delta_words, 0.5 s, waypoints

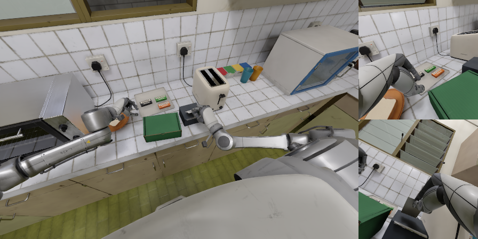R 80 545 466, -47 54 70, -17 -84 52, 0, tips 17 43 134, 18 56 136, 7 47 74, -11 45 65. L -236 547 470, 39 87 29, 6 29 -95, 6, tips 16 -34 134, 17 -67 135, 7 -47 80, -11 -43 71. Base. Head -23 53. Camera 693, 0 80 60, 100 0 0

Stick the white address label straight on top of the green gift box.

R left 97 up 9 near 34 tipaway 1 cw 7t500504499i501496499m500500501r500500500 L right 23 down 7 away 5 cw 1 open 1t500501500i500501500m500500500r500500500 B500500500 E500500
